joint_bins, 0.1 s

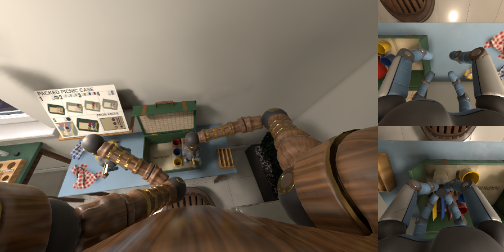R joints 40 61 -127 116 46 -75 47, 412 -67 175, 0 0 -100, 70 71 0, 26, tips 0 -22 178, 23 0 178, 0 23 178, -23 0 178. L joints 106 -31 -64 134 -31 -115 -105, 389 375 298, 0 0 -100, -71 71 0, 65, tips 0 42 179, 42 0 179, 0 -42 179, -42 0 179. Torso joints 633. Base. Camera 105 -10 1084, 53 -7 -84, -13 -99 0

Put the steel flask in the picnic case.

128 127 127 127 127 129 128 14 128 128 128 128 128 128 128 128 128 128 128 128 128 128 128 128 128 128 128 85 128 128 128 128 128 128 128 128 128 128 128 128 128 128 128 128
